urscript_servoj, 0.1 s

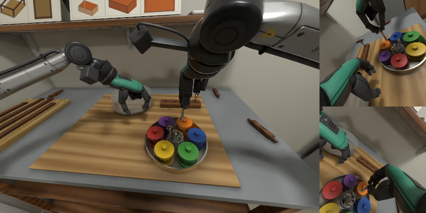R joints 121 33 -72 117 -112 101 -102, 515 -32 156, 5 1 -100, 100 -1 5, 3, tips 15 38 124, 23 58 125, 6 53 125, -10 42 56, -22 42 51. L joints 112 58 -75 107 103 -69 -11, 555 134 97, 1 -1 -100, -50 87 -1, 45, tips 14 -17 124, 23 -76 125, 6 -76 125, -10 -40 66, -21 -39 59. Torso joints 93. Base. Camera 250 10 329, 81 10 -58, 10 -99 -4
servoj([2.1038, 0.5794, -1.2529, 2.0414, -1.9485, 1.7708, -1.7784]) # right
rq_move(248) # right
set_thumb([0.015, 0.038, 0.124]) # right
set_index([0.023, 0.058, 0.125]) # right
set_middle([0.006, 0.053, 0.125]) # right
set_ring([-0.010, 0.042, 0.056]) # right
set_little([-0.022, 0.042, 0.051]) # right
servoj([1.9575, 1.0127, -1.3085, 1.8591, 1.7917, -1.1984, -0.1898]) # left
rq_move(137) # left
set_thumb([0.014, -0.017, 0.124]) # left
set_index([0.023, -0.076, 0.125]) # left
set_middle([0.006, -0.076, 0.125]) # left
set_ring([-0.010, -0.040, 0.066]) # left
set_little([-0.021, -0.039, 0.059]) # left
set_torso([0.093])
set_base([0.000, 0.000, 0.0000])

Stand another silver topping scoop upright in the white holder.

servoj([2.1706, 0.5865, -1.2832, 2.1070, -1.8765, 1.7773, -1.6973]) # right
rq_move(255) # right
set_thumb([0.016, 0.048, 0.121]) # right
set_index([0.022, 0.052, 0.123]) # right
set_middle([0.006, 0.049, 0.123]) # right
set_ring([-0.011, 0.042, 0.056]) # right
set_little([-0.021, 0.041, 0.051]) # right
servoj([1.9596, 1.0110, -1.3079, 1.8572, 1.7916, -1.2002, -0.1895]) # left
set_thumb([0.015, -0.017, 0.124]) # left
set_ring([-0.010, -0.040, 0.065]) # left
set_base([0.000, 0.000, -0.0002])
